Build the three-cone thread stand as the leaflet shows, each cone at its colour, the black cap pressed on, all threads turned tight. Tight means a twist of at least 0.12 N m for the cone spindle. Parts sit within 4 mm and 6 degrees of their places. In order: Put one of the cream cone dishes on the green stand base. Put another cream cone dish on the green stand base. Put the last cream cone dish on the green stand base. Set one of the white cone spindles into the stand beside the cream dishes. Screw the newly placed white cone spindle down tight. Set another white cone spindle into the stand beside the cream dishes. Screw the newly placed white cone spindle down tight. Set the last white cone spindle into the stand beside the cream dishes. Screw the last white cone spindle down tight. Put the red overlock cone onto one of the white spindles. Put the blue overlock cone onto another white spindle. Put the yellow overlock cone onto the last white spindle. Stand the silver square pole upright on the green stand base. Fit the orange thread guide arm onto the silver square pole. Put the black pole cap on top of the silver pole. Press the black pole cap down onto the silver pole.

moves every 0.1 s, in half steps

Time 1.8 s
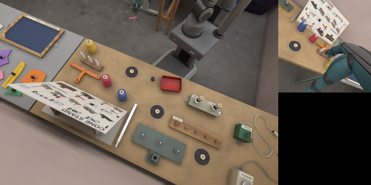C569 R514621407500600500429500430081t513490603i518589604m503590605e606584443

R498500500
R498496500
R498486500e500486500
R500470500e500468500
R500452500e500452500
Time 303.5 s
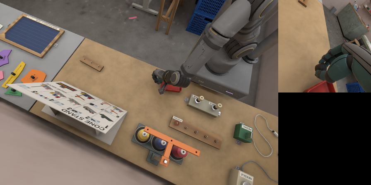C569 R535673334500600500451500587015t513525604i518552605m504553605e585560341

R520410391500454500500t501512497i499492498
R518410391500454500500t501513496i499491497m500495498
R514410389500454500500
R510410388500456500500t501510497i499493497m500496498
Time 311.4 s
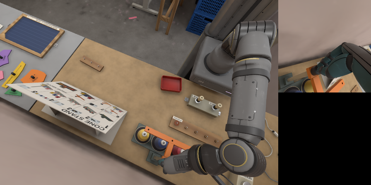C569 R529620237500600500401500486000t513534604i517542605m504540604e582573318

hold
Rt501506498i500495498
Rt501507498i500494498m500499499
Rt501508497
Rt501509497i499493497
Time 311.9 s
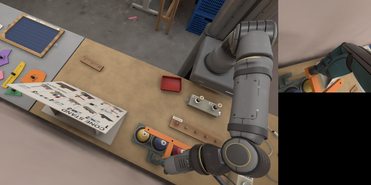C569 R529618237500600500401500486000t513535604i518541605m504540604e582573318

R500496500
R502480504t501502499i500501500m500505501
R505460509t501488501i501514501m500514501
R516444524t500479501i501521501m500523501
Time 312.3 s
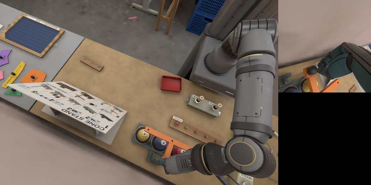C569 R530616238500600500401500486000t512534603i518544606m504545605e583572318

R526440537t500479501i500520500m500518500
R532448544i500514499m500514500
R530460539t500494500
R519476526
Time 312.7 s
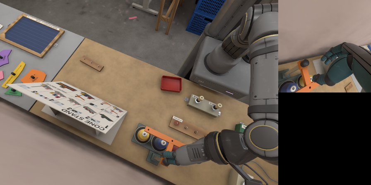C569 R534607244500600500401500486039t512513605i518565605m504565605e586566324

hold
hold
hold
hold
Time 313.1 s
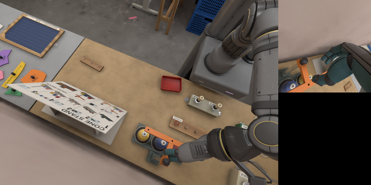C569 R535606245500600500401500486040t512513605i518565605m504566605e587564326

hold
hold
hold
hold
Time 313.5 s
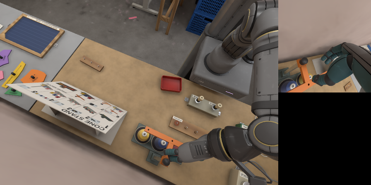C569 R535606245500600500401500486040t512513605i518565605m504566605e587564326

done
